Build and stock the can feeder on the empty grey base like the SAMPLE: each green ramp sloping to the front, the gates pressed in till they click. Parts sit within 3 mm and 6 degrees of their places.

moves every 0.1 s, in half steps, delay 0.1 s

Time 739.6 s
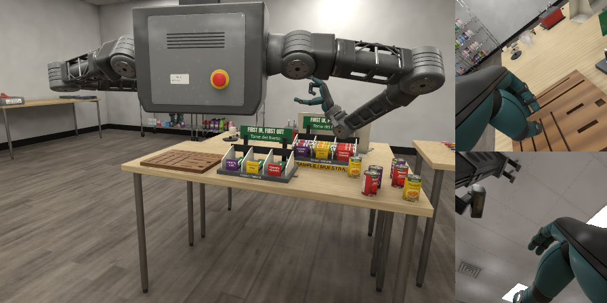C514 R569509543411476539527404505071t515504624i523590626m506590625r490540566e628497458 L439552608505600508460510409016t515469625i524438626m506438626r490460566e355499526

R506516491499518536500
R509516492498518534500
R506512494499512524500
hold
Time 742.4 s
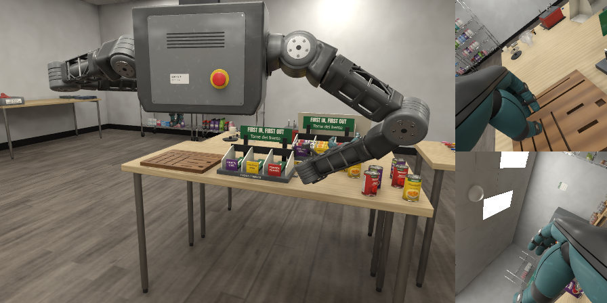C514 R611554527542471586586481452071t515504624i523590626m506590625r490540566e614526441 L439552608505600508460510409016t515469625i524438626m506438626r490460566e355499526

R542546483485526528500e460530459
R543546485485528528500e456534459
R543544485485528528500e449536464
R541544486484526527500e445540466
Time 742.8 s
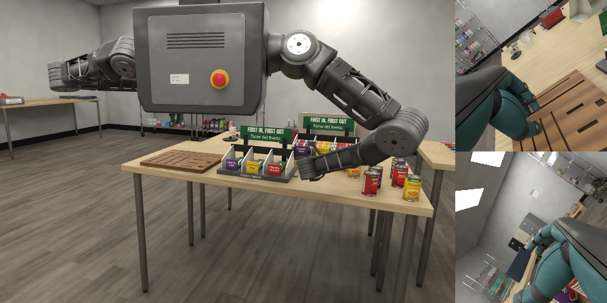C514 R621564523561490579579492439071t515504624i523590626m506590625r490540566e607532433 L439552608505600508460510409016t515469625i524438626m506438626r490460566e355499526

R538542486484524527500e446538475
R536540487485522526500e449536482
R534536490488520522500e454532491
R530532491490518518500e468526501
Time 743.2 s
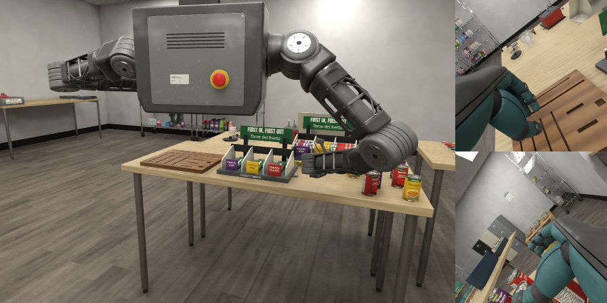C514 R629573520573511567568498427071t515504624i523590626m506590625r490540566e596540428 L439552608505600508460510409016t515469625i524438626m506438626r490460566e355499526

R517518494493512511500
hold
hold
hold
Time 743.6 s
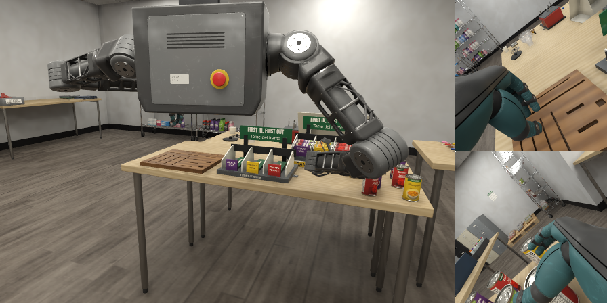C514 R634578519577520560561500421071t515504624i523590626m506590625r490540566e592543428 L439552608505600508460510409016t515469625i524438626m506438626r490460566e355499526

R501522502
R501544502
R500558500
R500558500
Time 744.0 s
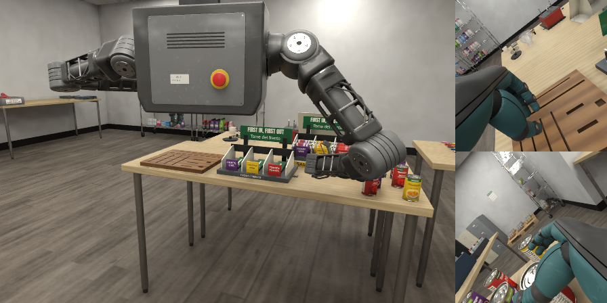C514 R634582519577520560561499421071t515504624i523590626m506590625r490540566e591545429 L439552608505600508460510409016t515469625i524438626m506438626r490460566e355499526

R502556499e489516516
R503550501
R500532500
hold
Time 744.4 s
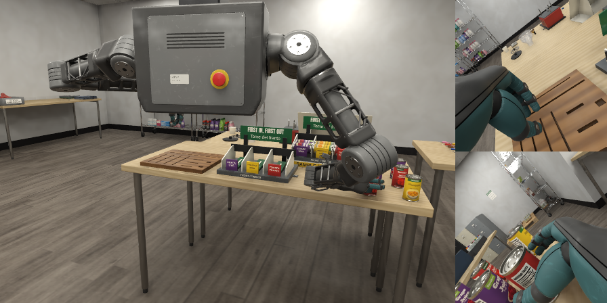C514 R634593519578520560561499421071t515504624i523590626m506590625r490540566e588548432 L439552608505600508460510409016t515469625i524438626m506438626r490460566e355499526

hold
Rt500506500i500496500m500495500
hold
Rt500505500i500496500m500495500
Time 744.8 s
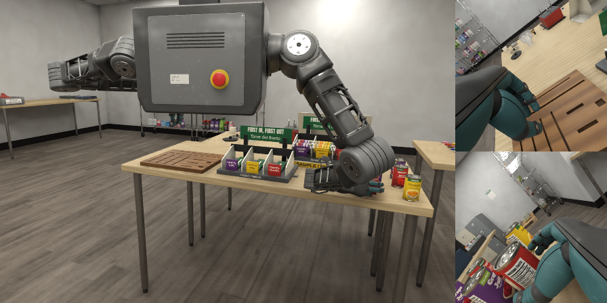C514 R634594519577520560561499421069t515505624i523589626m506589625r490540566e587549432 L439552608505600508460510409016t515469625i524438626m506438626r490460566e355499526

Rt500505500i500496500m500495500
Rt500505500i500496500m500495500
Ri500495500m500495500
Rt500504500i500495500m500495500
